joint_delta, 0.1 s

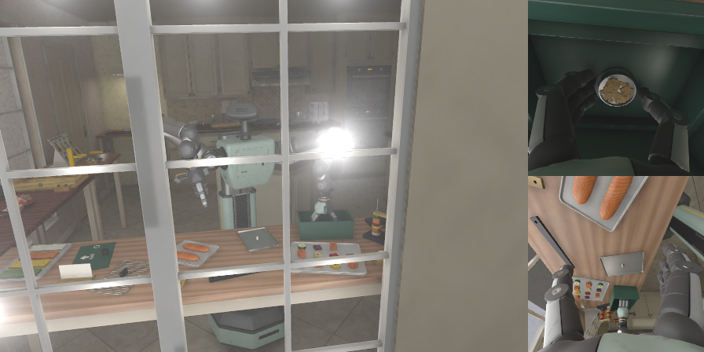R joints 5 132 3 119 -58 48 -31, 405 -380 256, 6 22 -97, -97 24 0, 126, tips 0 -75 145, 23 74 147, 0 74 147, -23 74 147. L joints 114 29 -127 99 -65 17 40, 537 195 28, -3 3 -100, 46 89 1, 64, tips 0 42 145, 23 -40 147, 0 -40 147, -23 -40 146. Torso joints 689. Base. Camera 1885 -818 784, -86 43 -28, 46 89 -3

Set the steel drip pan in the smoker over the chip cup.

L504501502502497503500499t500500500i500500500m500500500r500500500
